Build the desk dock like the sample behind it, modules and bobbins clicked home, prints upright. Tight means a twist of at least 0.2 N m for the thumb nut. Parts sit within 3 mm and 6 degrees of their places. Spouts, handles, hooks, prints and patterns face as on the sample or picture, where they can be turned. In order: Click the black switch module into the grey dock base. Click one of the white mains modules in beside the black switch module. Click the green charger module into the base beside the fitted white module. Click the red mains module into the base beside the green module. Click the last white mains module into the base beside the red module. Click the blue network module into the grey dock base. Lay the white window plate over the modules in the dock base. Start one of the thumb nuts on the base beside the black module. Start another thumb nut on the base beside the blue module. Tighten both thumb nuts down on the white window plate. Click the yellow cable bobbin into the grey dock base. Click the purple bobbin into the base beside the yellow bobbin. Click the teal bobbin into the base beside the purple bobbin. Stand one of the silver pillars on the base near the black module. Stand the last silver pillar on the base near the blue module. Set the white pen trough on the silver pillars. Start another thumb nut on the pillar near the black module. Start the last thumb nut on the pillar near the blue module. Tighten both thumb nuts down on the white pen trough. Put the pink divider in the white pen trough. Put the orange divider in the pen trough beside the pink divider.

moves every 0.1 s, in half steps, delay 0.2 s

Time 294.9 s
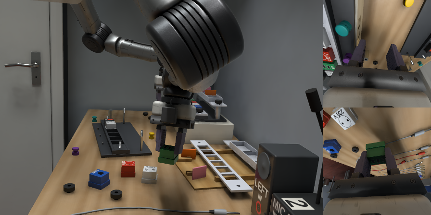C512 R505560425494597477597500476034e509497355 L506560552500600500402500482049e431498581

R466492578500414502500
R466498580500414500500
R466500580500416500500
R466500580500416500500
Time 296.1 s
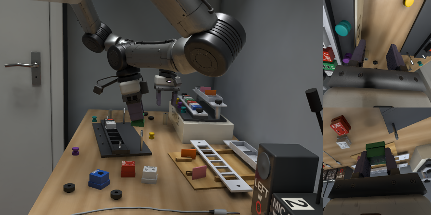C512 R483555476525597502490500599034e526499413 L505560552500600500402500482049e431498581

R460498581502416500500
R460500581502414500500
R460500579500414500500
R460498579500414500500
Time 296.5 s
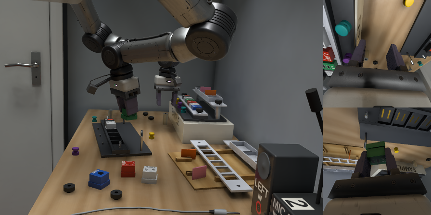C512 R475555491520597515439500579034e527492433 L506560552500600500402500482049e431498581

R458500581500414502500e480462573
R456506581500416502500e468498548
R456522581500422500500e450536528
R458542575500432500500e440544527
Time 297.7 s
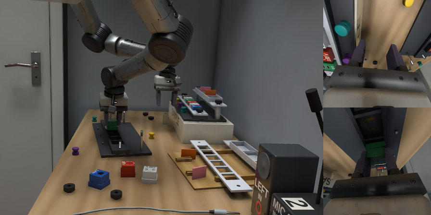C512 R457575527493597524404500471034e505497456 L505560552500600500402500482049e431498581

R500504500
R500510502
R498514502
R498516500
R500520500
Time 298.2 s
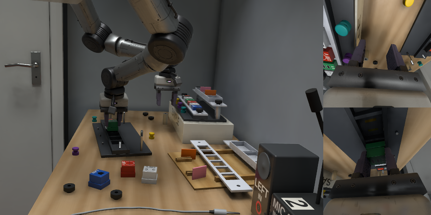C512 R457576527493597524404500471034e504497456 L505560552500600500402500482049e431498581

R500526498
R500530498
R500532498
R500528498
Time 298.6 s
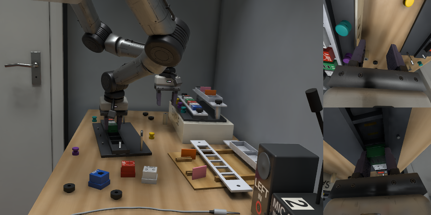C512 R457579527493597524404500471034e502498456 L506560552500600500402500482049e431498581

R500526498
R500518498
R500510498
R500504498
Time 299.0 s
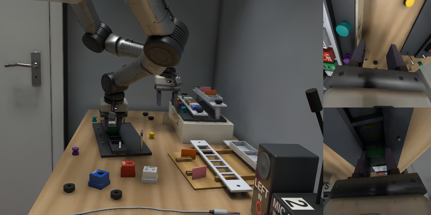C512 R457580527493597524404500471034e501499456 L506560552500600500402500482049e431498581

R500502498
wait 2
R500502498500500500510
R500502498500500500508
hold
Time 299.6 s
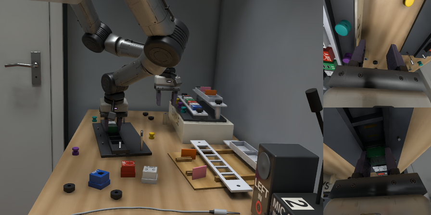C512 R457580527493597524404500471034e502499456 L505560552500600500402500482049e431498581

hold
hold
hold
R500496502
R500476502
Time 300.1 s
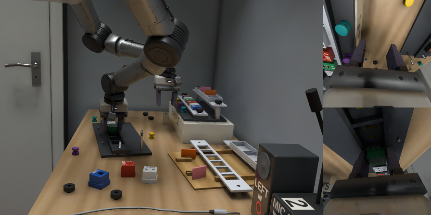C512 R457580527493597524404500471042e502499456 L505560552500600500402500482049e431498581

R502454496
R516436475498508500500
R532430448496518500500
R550446422496534500500
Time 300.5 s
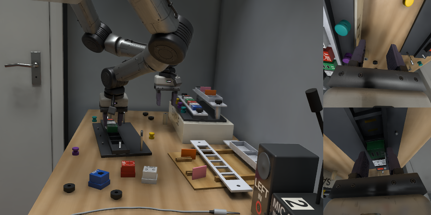C512 R457574526493597524404500472042e505497456 L505560552500600500402500482049e431498581

R562470403494548500507 L500500496
R567488393492560501500 L494502477
R569494389490568501500e539520389 L488504453
R569498387490572501500 L482506422
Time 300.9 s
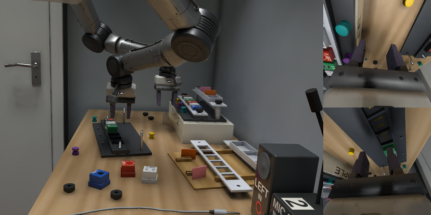C512 R466564512499598522400500494042e519494443 L506560552500600500402500482049e431498581

R567500387490570503500 L476506398
R567498389490570503500 L473506384500502500500
R565498391492570505500 L471508381
R565498391494570506500 L471508381500502500500
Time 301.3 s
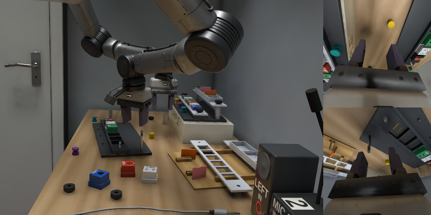C512 R481563488506599514410499543049e526497419 L502561537500600500402500482049e431503576

R565498391494570506500 L471508381500502500500
R563496391493568508500 L471506381500502500500
R565496393495568510500 L471506381500502500500
R565496393497566508500 L471506379500502500500
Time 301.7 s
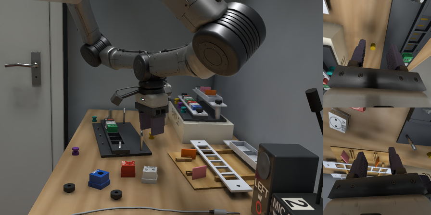C512 R497562462507600504449500586049e529496392 L495563508500600500401500484049e434512565

R563498393497560508500 L473506380500502500500
R562496395498546506500 L471508381
R560496400500530504500 L471508383500502500500
R548496424500516502500 L471510383
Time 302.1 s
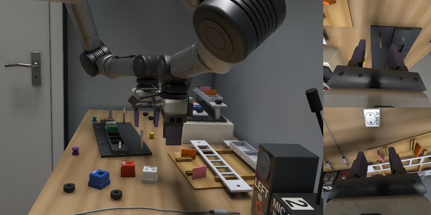C512 R510561439501600500493500600049e526489366 L489564482500600500401500485049e437520549

R532498448 L473514388500502500500
R516500477 L476526402
L478538418
L486544447
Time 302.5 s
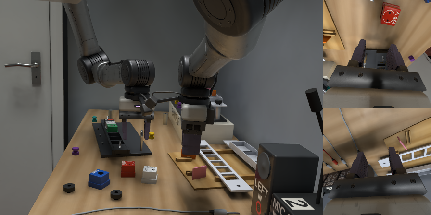C512 R519560424500600500504500600049e523479351 L483567458500600500401500486049e440525529

L492542475
R500500502 L498526494
hold
hold
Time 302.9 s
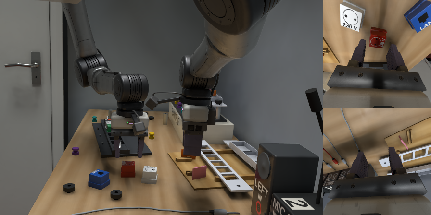C512 R519560424500600500503500600049e522479350 L480575448500600500401500486049e439526519

hold
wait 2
L500514498
L500528498500502500500
L498536498
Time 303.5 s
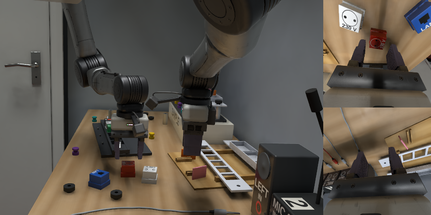C512 R519560424500600500503500600049e522479350 L480576448500600500401500486049e439527518

L500534500500500500460
L500524500500500500460
L500510500500500500460
hold
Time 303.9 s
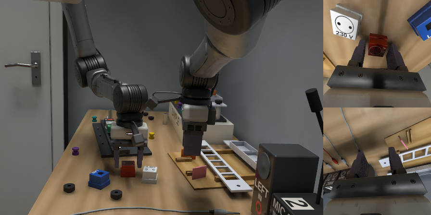C512 R519560424500600500503500600049e522479350 L480582448500600500401500487049e439527517

L500500500500500500460
hold
hold
hold
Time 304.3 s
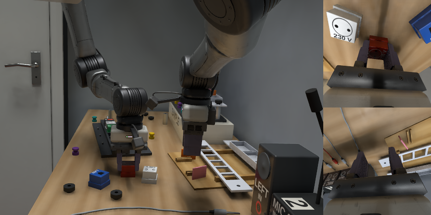C512 R519560424500600500503500600049e522479350 L480584448500600500401500487034e439527517

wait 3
L500476500
L498452506
L492430529500498500500
L483422557500496500500
L475438588500492500500
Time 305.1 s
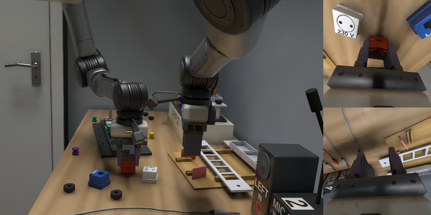C512 R519560424500600500503500600049e522479350 L480580448500600500401500487034e439527518

L469466608500492502500
L464486620500492502500
L464496622500490500500
L462502619500490500500
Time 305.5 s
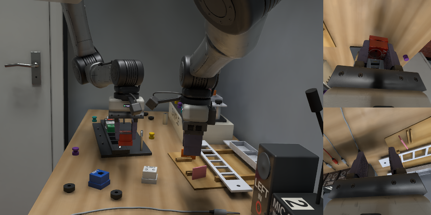C512 R519560424500600500503500600049e522479350 L476567462501600500401500483034e432525534

L464502620502492500500
L465504618502492500500
L467508614500492500500
L470520604500494500500
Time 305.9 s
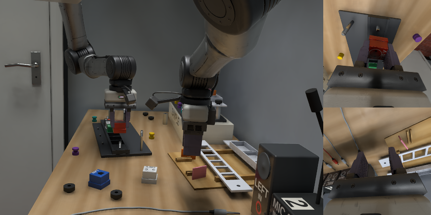C512 R519560424500600500503500600049e522479350 L468566490500600500403500476034e419518557

L475534588500496500500
L481544557
L492542529
L497526508
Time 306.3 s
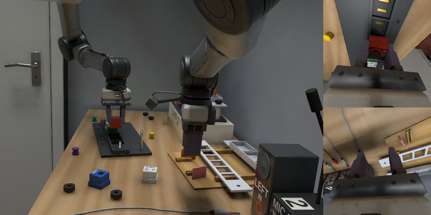C512 R519560424500600500503500600049e522479350 L461570513500600500404500472034e408507573

hold
L500500500
L500500500
hold
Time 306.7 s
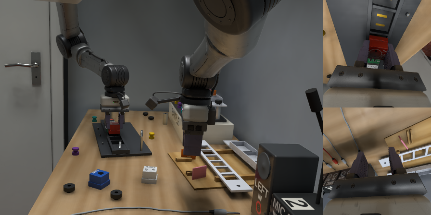C512 R519560424500600500503500600049e522479350 L460576516500600500404500472034e406506574

L500504500500498500500
L500508500
L500512500
L500516498
L500522500
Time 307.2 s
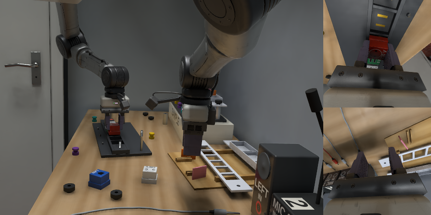C512 R519560424500600500503500600049e522479350 L460577516500600500404500471034e406506573

L500526500
L500530498
L500532498
L500528500
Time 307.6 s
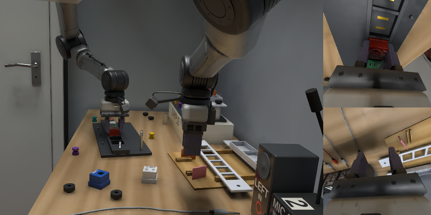C512 R519560424500600500503500600049e522479351 L460581516500600500404500471034e407507572

L500526500
L500518500
L500510500
L500504498
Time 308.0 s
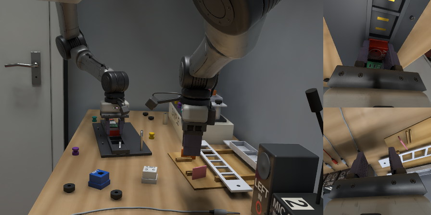C512 R519560424500600500503500600049e522479351 L460581516500600500404500471034e407507572

L500502498
hold
hold
L500500498
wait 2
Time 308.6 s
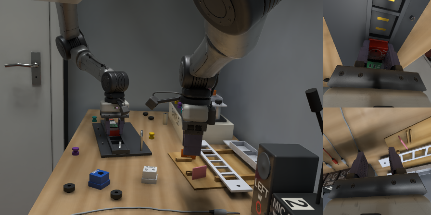C512 R519560424500600500503500600049e522479350 L460581516500600500404500471034e407508572

hold
L500500498500500500510
L500500498500500500508
hold
L500500500
hold
R485506509 L500484502
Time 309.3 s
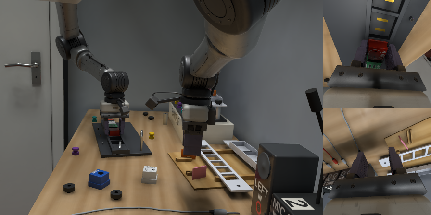C512 R519560424500600500503500600049e522479350 L460581516500600500404500471042e407508572

R466514521 L502466502
R441524539 L517448519
R424534552500502500500 L535440541
R419542556 L557446561
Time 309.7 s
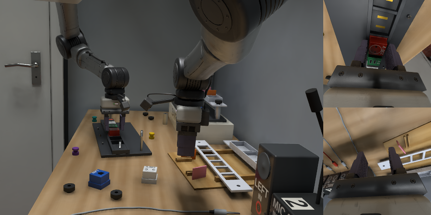C512 R515562427500600500503500600049e522481352 L460576516500600500404500471042e406507573

R424546552500502498500 L570460574500502500527
R445546536 L576470580
R468542522 L578476582
R487528509 L578480578500502500500
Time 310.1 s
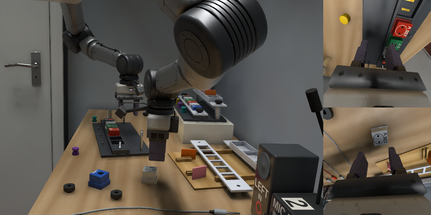C512 R498571438500600500505500600049e519494363 L473566530500600500404500472043e411500580

L574482574
L557486561
L541490543
L520494522
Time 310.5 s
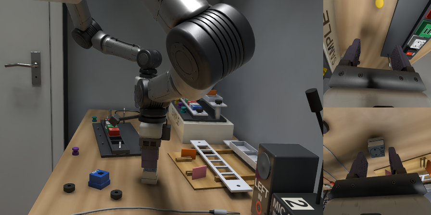C512 R495576440500600500505500600049e517499367 L489561547500600500404500473069e419495585

L508498507
hold
hold
R500514500
R500528498500502500500
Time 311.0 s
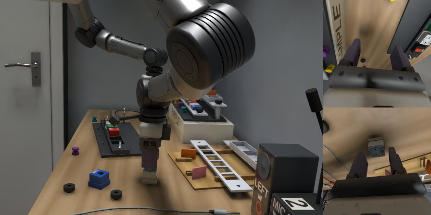C512 R495576440500600500505500600049e517499367 L493560551500600500404500473069e422493586

R498536500
R500534500500500502460
R500522500500500502460
R500510500500500500460
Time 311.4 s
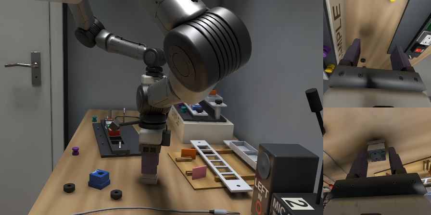C512 R496581440500600500506500600049e515501368 L493560551500600500404500473069e422493586

R500502500
R500500500
R500500500500500500460
hold
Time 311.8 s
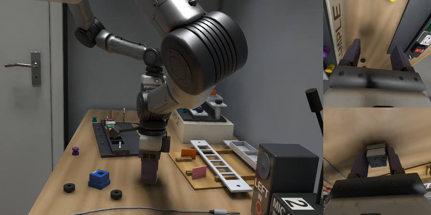C512 R495584440500600500505500600045e515502369 L493560551500600500404500473069e422493586

R500500500
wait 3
R500478500
R498452506500496500500
R490430525500478500500
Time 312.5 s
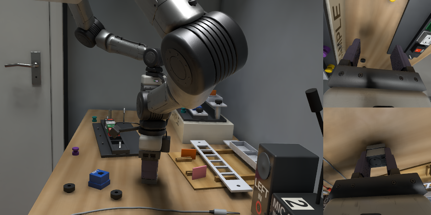C512 R495584440500600500505500600034e515502369 L493560551500600500404500473069e422493586

R476420548500456500500
R464438573500436500500
R459466587500422500500
R455486591500416500500
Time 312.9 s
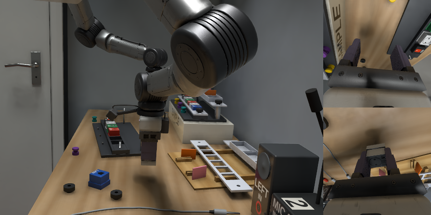C512 R493570445500600500489500599034e519499372 L493560550500600500404500473069e422493586

R455496593500416500500
R455500593500416500500
R455500593500416500500
R455498593500416500500
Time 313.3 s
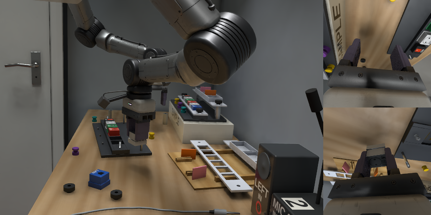C512 R484566464500600500435500576034e525500396 L493560551500600500404500473069e422493586

R455498591500416502500
R455502593500416502500
R455506593500420500500
R457518587502436500500
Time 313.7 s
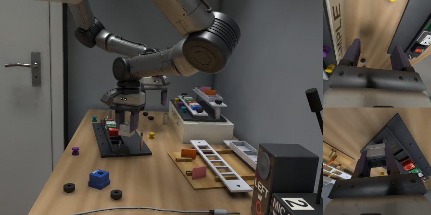C512 R474566484500600500403500523034e525497424 L493560551500600500404500473069e422493586

R462532577502454500500
R474542552500474500500
R486542527
R498528506
